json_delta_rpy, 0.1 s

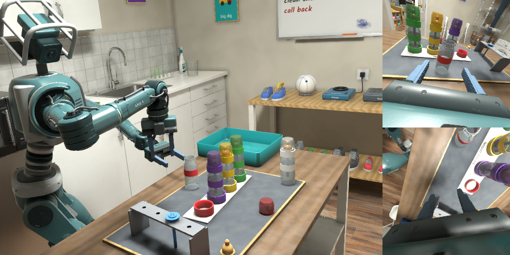R 333 -393 1014, 0 -1 -100, 94 -33 0, 52. L 434 -216 903, 32 -93 -19, -94 -33 1, 80. Base. Camera -1 -1432 1421, 38 88 -29, 91 -41 -8

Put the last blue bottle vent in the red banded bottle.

{"right": {"position": {"x": -6.5, "y": -22.1, "z": 0.3}, "rotation": {"roll": 0.0, "pitch": 0.0, "yaw": 2.5}}, "left": {"position": {"x": 1.4, "y": -6.9, "z": -8.1}}}
